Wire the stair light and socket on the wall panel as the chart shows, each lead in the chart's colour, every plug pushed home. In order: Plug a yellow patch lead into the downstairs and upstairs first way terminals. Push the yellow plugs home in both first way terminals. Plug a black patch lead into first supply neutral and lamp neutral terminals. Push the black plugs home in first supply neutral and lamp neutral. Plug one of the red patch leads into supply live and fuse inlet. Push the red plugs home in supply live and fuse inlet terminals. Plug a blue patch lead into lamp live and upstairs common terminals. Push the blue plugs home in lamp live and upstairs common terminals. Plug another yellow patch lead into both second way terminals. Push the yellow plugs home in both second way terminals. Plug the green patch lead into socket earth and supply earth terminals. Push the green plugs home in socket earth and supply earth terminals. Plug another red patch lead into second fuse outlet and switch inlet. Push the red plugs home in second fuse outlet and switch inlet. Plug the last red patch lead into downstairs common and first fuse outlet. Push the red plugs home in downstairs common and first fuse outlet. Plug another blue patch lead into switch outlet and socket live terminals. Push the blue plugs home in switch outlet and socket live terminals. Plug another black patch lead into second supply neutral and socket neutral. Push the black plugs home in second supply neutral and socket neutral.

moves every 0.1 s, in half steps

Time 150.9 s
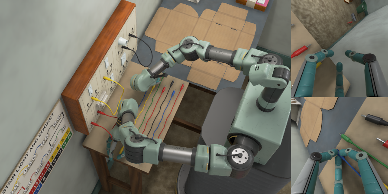C560 R508911516530569566472572437008t500486647i511502643m490502643e549843507 L460901400471569434472428436035t500526646i522487646m478487647e490825379

hold
hold
hold
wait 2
R503490499
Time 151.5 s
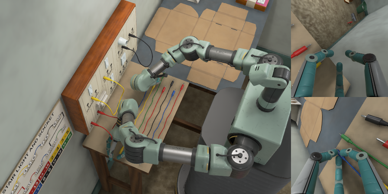C560 R508910516530569566472572437008t500487646i511504644m490503643e549843507 L460901400471569434472428436035t500526646i522487646m478487647e490825379

R501482496
R499472497501496503500
R497470497500490506500
R496474500500482511500 L504496501
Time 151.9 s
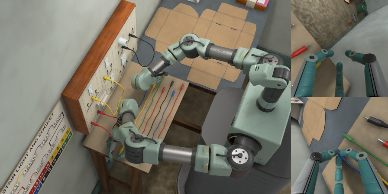C560 R507906516526570567473572436008t500487646i511504644m490503643e549840509 L460901400471569434472428436035t500526646i522487646m478487647e490825379

R492480503500474515500 L508496507
R490486505501468520500 L512498520
R489488506501464520500 L517500533
R490490505500464522500 L522500543
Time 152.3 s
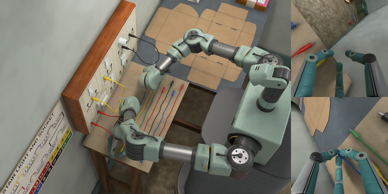C560 R504904517504571570478569431008t500487646i511504644m490504643e554840516 L462901404471569434472428436035t500526646i522487646m478487647e491826382

R489488500500462522500 L525500551
R489488496502462522500 L527500556
R488484493502462522500 L527502556
R489484489500462522500 L527502556
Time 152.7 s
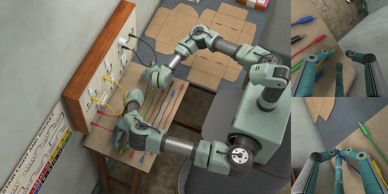C560 R500902516477570568486567427008t500487646i511504644m490504643e561842523 L466902415471569434472428436035t500526646i522487646m478487647e493826391

R491480486500462522500 L527500556
R491480484500464522500 L527500556
R492480482501466520500 L526500553
R493484484500474515500 L524502544
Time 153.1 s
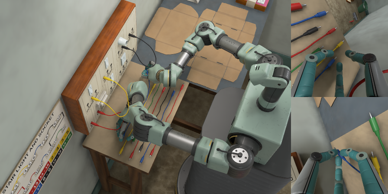C560 R498899514454565560494565425008t500487646i511504644m490504643e568843529 L471903425471569434472428436035t500526646i522487646m478487647e498828401

R497486486502480512500 L518500535
R499492491502488507500 L512500520
R500494496500494504500 L507498509
hold
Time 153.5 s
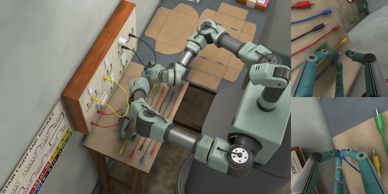C560 R497898512447563557496565424008t500487646i511504644m490504643e571843532 L472903429471570434472428436035t500526646i522487646m478487647e500829406

R501496496
L503498499
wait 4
L501498496
hold
hold
L498502495503500497500t500496500i496502500m505503500
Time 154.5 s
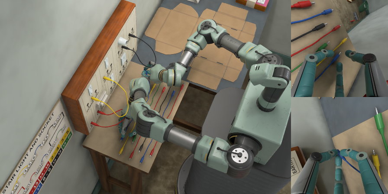C560 R497898512447563557496565424008t500487646i511504644m490504643e571843532 L472903429471570434472428436035t500526646i522487646m478487647e500829406

L493506495509500495500
L488514493516500493500t500496500i496502500m505503500
L484518492522500494500t500496500i496502500m503502500
L484520492523498492500t500495498i493504497m508505496
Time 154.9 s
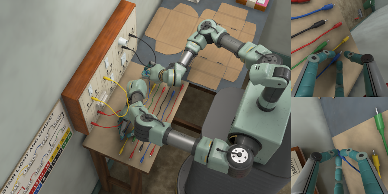C560 R497898512447563557496565424008t500487646i511504644m490504643e571843532 L471906429474576440470435430025t500521646i518489646m483490647e498830401

L486518492518498492500t500498500i498501500m501501500
L488512497508500497500t500496498i494504497m507504497
L490504503495500502500t500491496i488507494m512507494
R501498498 L493504506484500509500t500499500i499501500m501501500
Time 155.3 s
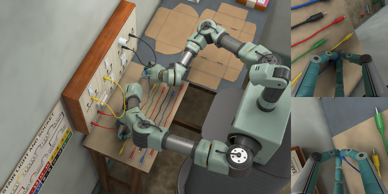C560 R497898512447563557496565424008t500487646i511504644m490504643e571843532 L468909428477580445468440426009t500515644i510494643m490495644e497833398

L498506506477500510500t500504503i506497503m493496503
L500506504477500510500i507495504m492493504
L502504501482502508500i506495503
L503504499490502505500
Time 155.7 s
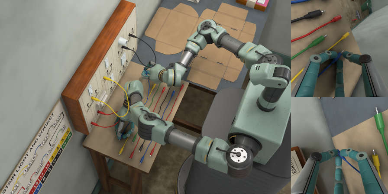C560 R497898512447563557496565424008t500487646i511504644m490504643e571843531 L467910429473571435472429435018t500518647i515493646m486493646e502836407

Li504496502
Li504495502m496496502
hold
Lm495495502
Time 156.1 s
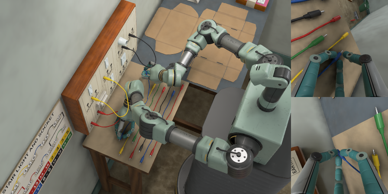C560 R497898512447563557496565424008t500487646i511504644m490504643e571843531 L467910429472570434473428436019t500519647i515493646m486493646e503837408

Lt500495499i492503500m509504499
Lt500495500i486507493m515508492
hold
Li490503494m510504493
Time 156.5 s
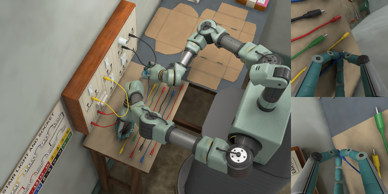C560 R497898512447563557496565424008t500487646i511504644m490504643e571843531 L467910429472570434472428436008t500514647i511498644m490498644e503837408

Li491500496m509500495
Lm508499496
Lt500499499
L504498500497500501500
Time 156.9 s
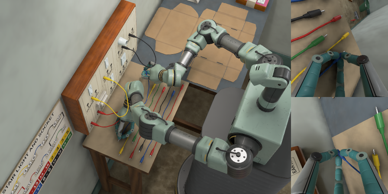C560 R497898512447563557496565424008t500487646i511504644m490504643e571843531 L467910429472570434472428436008t500514647i511497644m490497643e503837407

hold
hold
hold
L505488498
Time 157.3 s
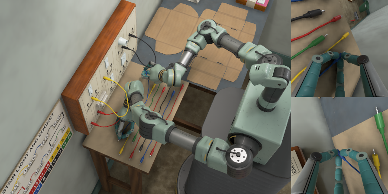C560 R497898512447563557496565424008t500487646i511504644m490504643e571843531 L467910429472570434473428436007t500513646i511497644m490497643e503837408

L505476498
L503456497
L503444499
L501442498
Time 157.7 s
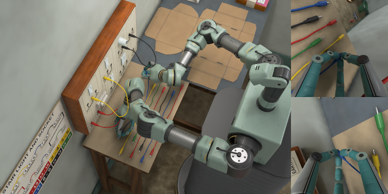C560 R497898512447563557496565424008t500487646i511504644m490504643e571843531 L467903429472569434473428436007t500513646i511497644m490497643e501832407

L501452496
L501468496
L501482496
hold
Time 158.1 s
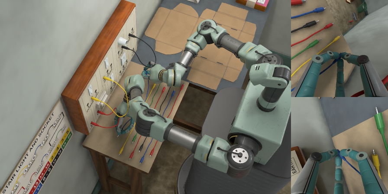C560 R497898512447563557496565424008t500487646i511504644m490504643e571843531 L467898429472569433473428437007t500513646i511497644m490497643e500827406

hold
hold
R515494489497498497500 L515492495504504501500
R530490479494494493500 L532486495509510504500
R553484465489490489500 L555476491517516507500e474462456
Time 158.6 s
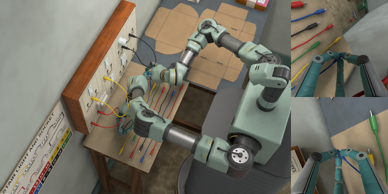C560 R500898510447566554500563423008t500487646i511504644m490504643e572843532 L470897429468571437471429435007t500513646i511497644m490497643e499825404

R568478454484488485500 L573468490521522506500e473454449
R580470443481486484500e515484512 L581452491525528508500e476446447
R583464436478484480500e521474523 L581440495527530508500
R579452436476484480500 L570424502529530509500
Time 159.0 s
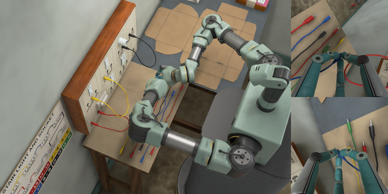C560 R514893500450577540513553416008t500487646i511504644m490504643e576839536 L484889429454577455463438431007t500513646i511497644m490497643e494814395

R569436439474484479500 L559410508529532509500
R555422442473486481500 L547404512528532511500
R542408443473486481500 L537400515528532511500e495442457
R525396447474486485500 L528396517528532511500
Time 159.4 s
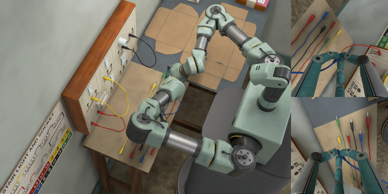C560 R524879490457587523527536411008t500487646i511504644m490504643e577827540 L492872432442579481452448429007t500513646i511497644m490497643e493800388

R515390452477488489500 L523396518529532509500
R504388457478488496500 L521396519529532509500
R498386461481488503500 L518396520531532510500
R494386465483488511500 L515396521530532512500e497480443
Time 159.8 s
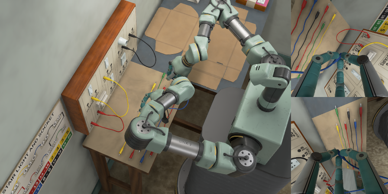C560 R525860482457590508534524409008t500487646i511504644m490504643e578812541 L495853437436576508441458431007t500513646i511497644m490497643e493791379

R492386467485488516500 L513396520528532511500e494492440
R489388468488488519500 L511396521528532511500e493502441
R486390469491488522500 L510396523530532512500e492510443
R481392471493488528500 L507398526530532512500e491520447
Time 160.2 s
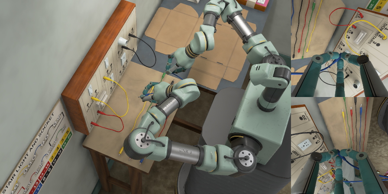C560 R522839476446584498538522410008t500487646i511504644m490504643e580802541 L497834442435568534430465437007t500513646i511497644m490497643e493789368

R476394473496486533500 L504400527530532512500e489534453
R468398477497486535500 L496404533528532511500
R458404481499486536500e491504496 L487410538530532512500
R443422491501486537500e482534497 L470430544531534510500
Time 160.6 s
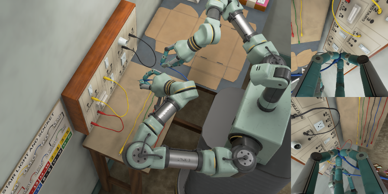C560 R515821472430571491541529413008t500487646i511504644m490504643e580798540 L495817450440555558421470447007t500513646i511497644m490497643e491795360

R429444500501484537500e479560498 L456454547531534510500
R416472512501484537500 L438488549531532510500
R408494522501484537500 L427514549530532512500
R406514532502484533500 L420540544529530514500
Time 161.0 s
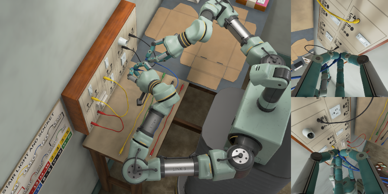C560 R499816474417554483542539418008t500487646i511504644m490504643e577811540 L484814459452540578413474459007t500513646i511497644m490497643e489818356

R407526534502486529500 L421554538527528513500
R418530534501490520500 L430556531522522509500
R431528529499494513500 L440550526517516507500
R451520521 L458534520
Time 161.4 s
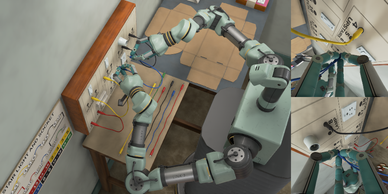C560 R484821480413545478542543421008t500487646i511504644m490504643e576828539 L471824465461527588409474468007t500513646i511497644m490497643e492839351

R469512514499498504500 L473520515
R486504508 L486506508
R495500502 L496502505
L500500500
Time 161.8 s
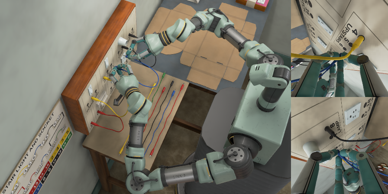C560 R480822482413543477542543421008t500487646i511504644m490504643e576831538 L468825467461526588409474468007t500513646i511497644m490497643e492841352

hold
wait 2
R504502501 L503498499501500498500
R506508502501500498500 L504498500499500497500
R505514509499502497500 L504500501498500495500
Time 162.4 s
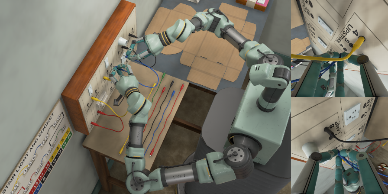C560 R480823482413544477542543421008t500487646i511504644m490504643e576831538 L468826467461527588409474468007t500513646i511497644m490497643e492841352

R505514510 L504500501496500494500
R502510518 L502500501
R496502520 L501498503499500497500
R490498520 L499496502
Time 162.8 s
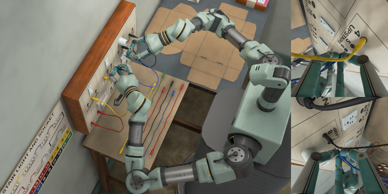C560 R480826485413544478542543420008t500487646i511504644m490504643e578832539 L468826467462529588408476468007t500513646i511497644m490497643e492840353

R483496515e490508492 L499496504
R481496510 L497496503
R480496507 L495498502
R485498505 L495498502
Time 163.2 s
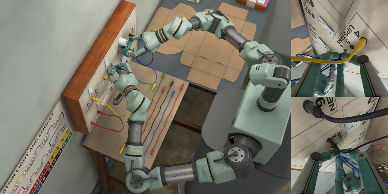C560 R477826487413544478542543420008t500487646i511504644m490504643e576833538 L467826468462529588408477468007t500513646i511497644m490497643e492840353

R490498503 L495498502
R496498500 L497496501
hold
R500496500
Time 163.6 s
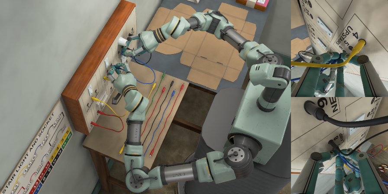C560 R475826488413544478542542420008t500487646i511504644m490504643e576833538 L466826469462529588408477468007t500513646i511497644m490497643e492840354

hold
hold
hold
R500498500 L499498502
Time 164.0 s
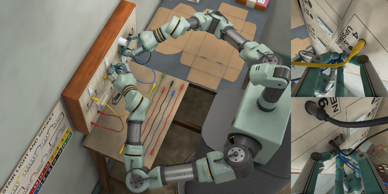C560 R475826488413544478542543420008t500487646i511504644m490504643e576833538 L466826468462529588408477468007t500513646i511497644m490497643e492840354

R497498501 L497498503
R495498502 L494498504
R493498502 L492496503
R493498502
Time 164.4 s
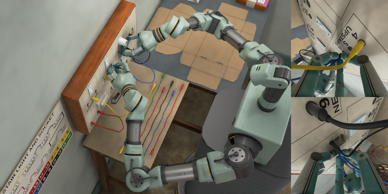C560 R474825488413544478542543420008t500487646i511505644m490505643e575833537 L465826469463529588408477469008t500513646i511496644m490496643e492839354

R493498502 L493498502
R495498502
hold
L500498500500500500500
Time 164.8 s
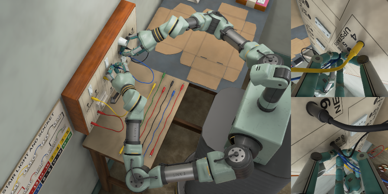C560 R473826489413544478542542420009t500487646i511505644m490505643e575833537 L465826469463529588408477469008t500513646i511496644m490496643e492839354

hold
hold
hold
hold
Rt500495500i505504503m494504503 Li493501497m506501497
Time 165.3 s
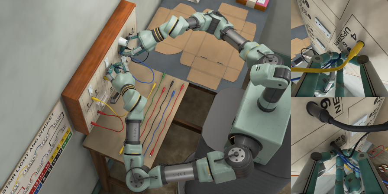C560 R473826489413544478542543420009t500487646i511505644m490505643e575833537 L465826469463529588408477469008t500513646i511496644m490496643e492839354

Ri506505503m493505504 Li498500499m502500499
Ri506505503m492505504 Lt500501500i501500500m499500500
Rt500499500i505503502m496503502 Lt500503500i502499500m498499500
Rm500501500
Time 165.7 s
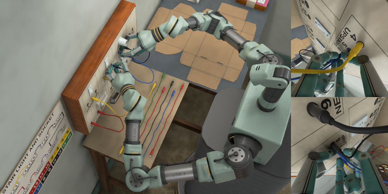C560 R473826489413544478542543420022t500483646i517510647m483510647e575833537 L464826469463529588408477469011t500514646i513495645m489495644e492839354

Rm502499499
hold
Rt500498501i500499500
hold
R503498497501502503500i499499499 L504498500501496503500
R504500495504508506500i499499499 L507500498502492505500
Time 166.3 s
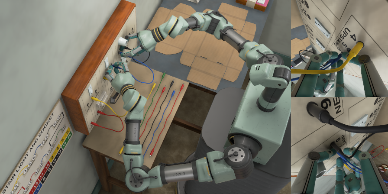C560 R473826489413544478542543420022t500483646i518510647m484509647e575833537 L464826469462529588408477468013t500515646i513495644m488495643e492839355

R508502490506516511500t500498501i498499499 L515502500505482510500
R511504487509522516500i499499500 L520502499505474515500
R512502485508522518500t500501500i499499500 L521500502506472517500i499500500m501500500
R511500489506520517500 L517498500506476513500
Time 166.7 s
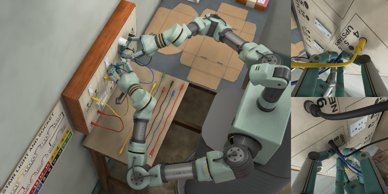C560 R474826488408537490529550418021t500481647i516509647m484509647e574838535 L466827469448523582415470456013t500516646i513495644m487495644e493846359

R507498492505512510500 L509498499505486509500
hold
hold
hold
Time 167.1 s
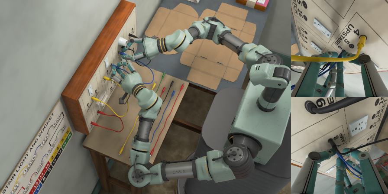C560 R475827487406533496522552418020t500482647i516509647m484509647e573840534 L467827469443519580419469450013t500516646i513495645m488495644e494849361

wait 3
R501496498t500506500i495497500m504497500 L503496499t500497501i498499502m500498503
hold
R501496498t500506500i495497500m504497500 Lt500496500m501499502
Rt500500499i496498500m505498500 L504496500t500501500i496502500m503502501
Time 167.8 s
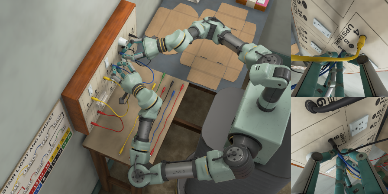C560 R475826487406533496522552418012t500487647i512507647m488507647e573840534 L467827469443519580419468450012t500513647i512493647m488493646e494849361

Rt500507496i492495495m507496496 Lt500496498i495503497m504503498
Rt500513493i485491490m513492491 Lt500489495i487507492m512507493
Ri486492491m512493492 Lt500483491i481510487m519510487
Rm513494492 L503496499m518509488
